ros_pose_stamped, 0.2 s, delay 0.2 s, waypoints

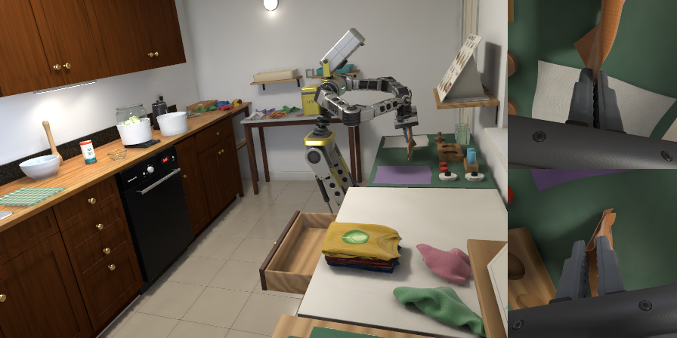R 481 -257 925, 14 0 -99, -99 -3 -14, 10. L 470 -27 925, 14 1 -99, -99 -4 -14, 2. Base. Camera 567 -2294 1501, -41 86 -31, 91 39 -14
right_pose: {position: {x: 0.4811, y: -0.2570, z: 0.9249}, orientation: {x: -0.717, y: 0.693, z: -0.052, w: 0.050}}
right_gripper: {position: 0.0102}
left_pose: {position: {x: 0.4699, y: -0.0266, z: 0.9246}, orientation: {x: -0.719, y: 0.692, z: -0.046, w: 0.051}}
left_gripper: {position: 0.0021}
base: {forward: 0.0000, left: 0.0000, turn_left: 0.000}

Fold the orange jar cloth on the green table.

right_pose: {position: {x: 0.5143, y: -0.2556, z: 0.9413}, orientation: {x: -0.711, y: 0.688, z: -0.100, w: 0.105}}
right_gripper: {position: 0.0051}
left_pose: {position: {x: 0.5027, y: -0.0253, z: 0.9413}, orientation: {x: -0.714, y: 0.685, z: -0.100, w: 0.105}}
left_gripper: {position: 0.0000}
base: {forward: -0.0001, left: 0.0000, turn_left: 0.000}
